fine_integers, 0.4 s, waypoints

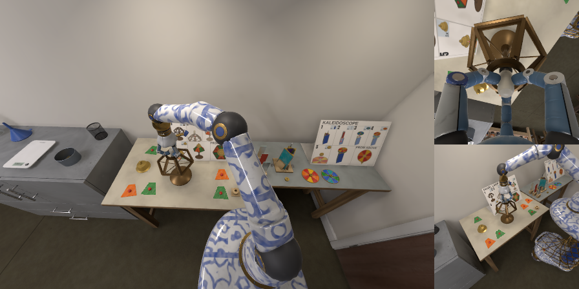R 470 400 237, -2 1 -100, -99 14 2, 20, tips 0 -20 131, 15 9 131, -15 8 130. Base. Camera 18 154 833, 66 2 -75, 3 -100 0
46998,40035,23690,20529,-23719,-339,1984,0,-1953,13142,1519,864,13098,-1470,804,13031,0,0,0

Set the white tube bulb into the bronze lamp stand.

47134,40065,23653,14681,-27784,-345,518,0,-1352,12840,1019,464,12797,-1070,504,12831,1,-1,0
